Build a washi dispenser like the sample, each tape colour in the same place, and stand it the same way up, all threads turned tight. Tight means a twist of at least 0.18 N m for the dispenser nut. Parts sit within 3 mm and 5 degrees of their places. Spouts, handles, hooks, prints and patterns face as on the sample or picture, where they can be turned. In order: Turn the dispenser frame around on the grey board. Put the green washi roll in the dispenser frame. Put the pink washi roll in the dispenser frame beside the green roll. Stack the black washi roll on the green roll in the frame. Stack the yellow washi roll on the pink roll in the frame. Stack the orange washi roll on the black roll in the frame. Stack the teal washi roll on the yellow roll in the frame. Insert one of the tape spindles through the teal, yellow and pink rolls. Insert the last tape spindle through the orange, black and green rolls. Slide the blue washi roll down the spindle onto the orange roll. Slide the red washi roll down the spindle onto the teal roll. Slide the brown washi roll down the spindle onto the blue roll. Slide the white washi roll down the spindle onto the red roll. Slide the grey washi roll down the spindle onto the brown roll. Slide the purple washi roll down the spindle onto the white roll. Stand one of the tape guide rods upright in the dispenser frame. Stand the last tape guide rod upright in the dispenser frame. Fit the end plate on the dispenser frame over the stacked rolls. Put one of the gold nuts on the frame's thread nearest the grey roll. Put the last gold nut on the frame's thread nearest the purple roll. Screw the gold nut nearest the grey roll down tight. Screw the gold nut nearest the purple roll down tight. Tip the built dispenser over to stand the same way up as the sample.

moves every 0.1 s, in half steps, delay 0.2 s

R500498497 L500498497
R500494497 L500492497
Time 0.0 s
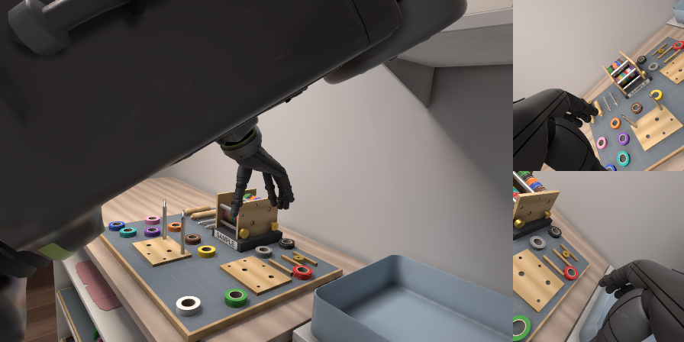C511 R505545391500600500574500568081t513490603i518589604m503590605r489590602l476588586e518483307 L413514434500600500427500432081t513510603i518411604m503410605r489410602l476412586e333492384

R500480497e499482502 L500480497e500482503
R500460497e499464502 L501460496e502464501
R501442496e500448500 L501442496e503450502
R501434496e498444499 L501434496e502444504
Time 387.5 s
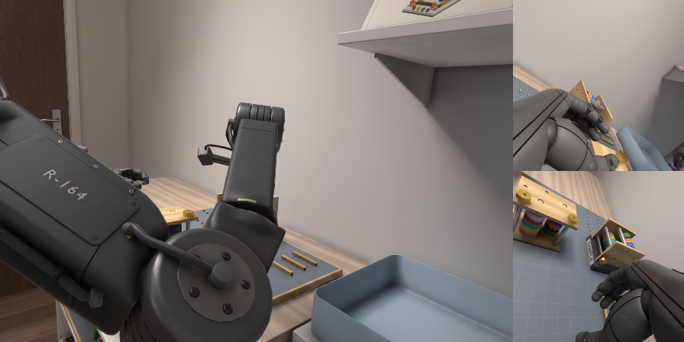C511 R499554397500600500493500600037t513515605i517564605m503564605r489564602l477566591e492540307 L430558461570504429429500430023t513478604i520443606m505443605r492466556l482467550e324559430

L519588474
L508570489
L502550494
L500528497
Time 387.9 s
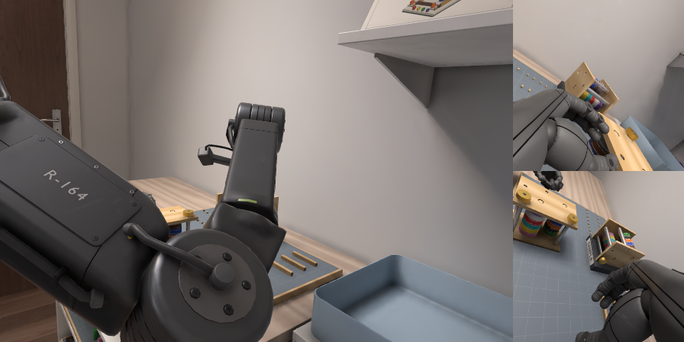C511 R499554397500600500493500600037t513515605i517564605m503564605r489564602l477566591e492540307 L434572456570505429429500430023t513478604i520443606m505443605r492466556l482467550e330565424

hold
L498504499
hold
hold
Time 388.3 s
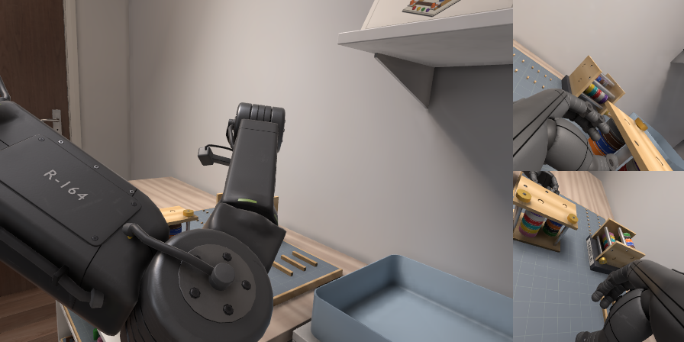C511 R499554397500600500493500600037t513515605i517564605m503564605r489564602l477566591e492540307 L435576456570505429429500430023t513478604i520443606m505443605r492466556l482467550e331566423

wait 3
L497498500
hold
hold
L500500497
L504500491
L510500483
L518500476
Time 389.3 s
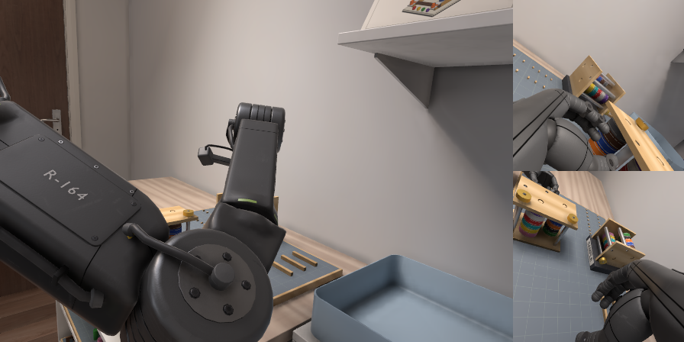C511 R499554397500600500493500600037t513515605i517564605m503564605r489564602l477566591e492540307 L435576456570505429429500430023t513478604i520443606m505443605r492466556l482467550e331566423

L522500469
L525500466
L526500464e508502496
L523500468
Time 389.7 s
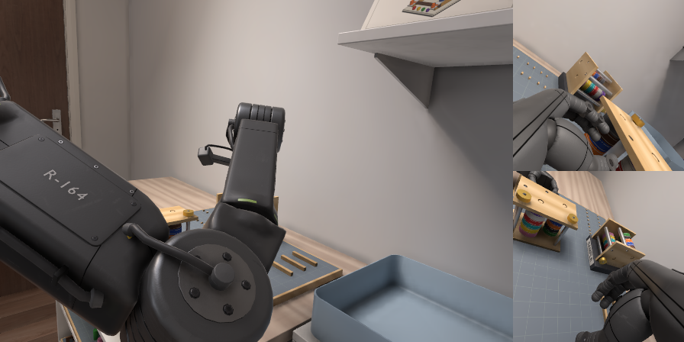C511 R499554397500600500493500600037t513515605i517564605m503564605r489564602l477566591e492540307 L438576451570505429429500430023t513478604i520443606m505443605r492466556l482467550e332567421

L520500472
L512500479
L507500487
hold
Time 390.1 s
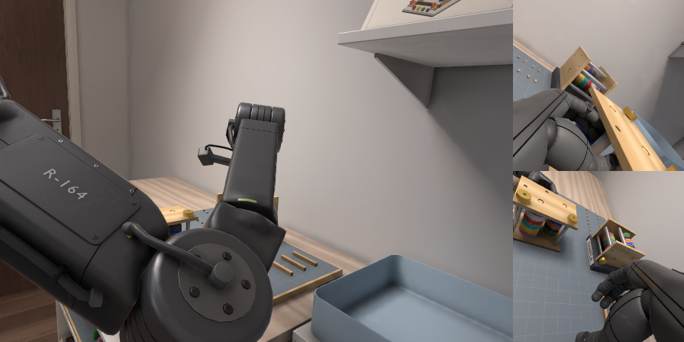C511 R499554397500600500493500600037t513515605i517564605m503564605r489564602l477566591e492540307 L442576447570505429429500430023t513478604i520443606m505443605r492466556l482467550e333567420

hold
hold
Lt500498500i500504500m500503500
Lt500496500i500506500m500505500
Li500506500m500505500
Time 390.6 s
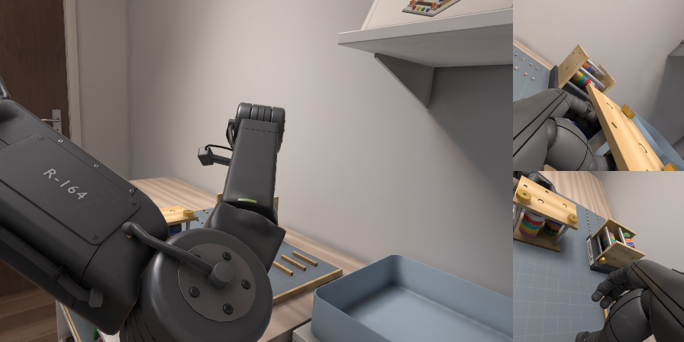C511 R499554397500600500493500600037t513515605i517564605m503564605r489564602l477566591e492540307 L442576446570505429429500430022t513478604i520444606m505443605r492466556l482467550e333568420

Lt500497501i500506500m500505500
Lt500497501i500506500m500505500
Lt500496500i500506500m500505500
Lt500494500i500505500m500506500
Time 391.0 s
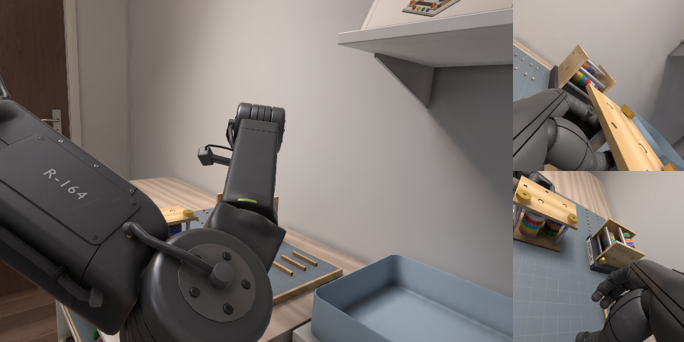C511 R499554397500600500493500600037t513515605i517564605m503564605r489564602l477566591e492540307 L442576446570505429429500430011t513474605i520451606m505450606r492466556l482467550e333568420

Lt500494500i499501499m500506500
Lt500494500m500505500
L499496494502500504500t500494500
L502494494505500506500t500491496i499508498m499504497r500500499l500500499
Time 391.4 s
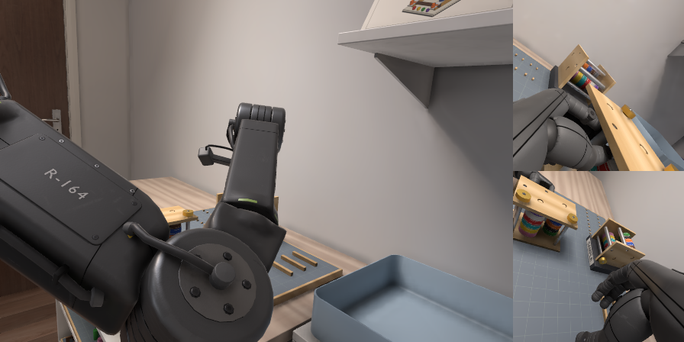C511 R499554397500600500493500600037t513515605i517564605m503564605r489564602l477566591e492540306 L442576446570505429429500430000t513468605i520453606m506456606r492466556l482467550e333568420

L505488489512500511500t501484492i498513496m499508494r500500497l500500498
L511482485518500516500t502482490i497513495m499509494
L515476479525500520500t503481490i497512495l501500498
R497498498 L520472472531502525500t503480490m499507496r500500498l501500498
